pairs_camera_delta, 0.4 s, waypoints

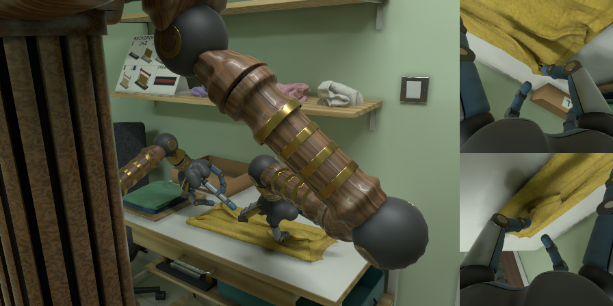R 176 216 1179, 32 61 73, 36 -79 50, 38, tips 0 -29 179, 146 0 158, 0 29 179, -146 0 158. L -50 158 1432, 57 65 50, -66 73 -19, 38, tips 0 28 179, 146 0 158, 0 -29 179, -141 0 162. Base. Camera 617, -4 -96 -28

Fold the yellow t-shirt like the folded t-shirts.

R: position x=-10 y=-46 z=-31 rotation rx=-8.0 ry=-1.3 rz=+4.0 grip=+1 index index_x=+0 index_y=+0 index_z=+0 middle middle_x=+0 middle_y=+0 middle_z=+0 ring ring_x=+0 ring_y=+0 ring_z=+0 | L: position x=-20 y=-41 z=-31 rotation rx=-4.0 ry=-1.9 rz=+6.9 grip=+1 thumb thumb_x=+0 thumb_y=+0 thumb_z=+0 index index_x=+0 index_y=+0 index_z=+1 middle middle_x=+0 middle_y=+0 middle_z=+0 ring ring_x=-5 ring_y=+0 ring_z=-5 | base forward=+0 left=+0 turn_left=+0.0
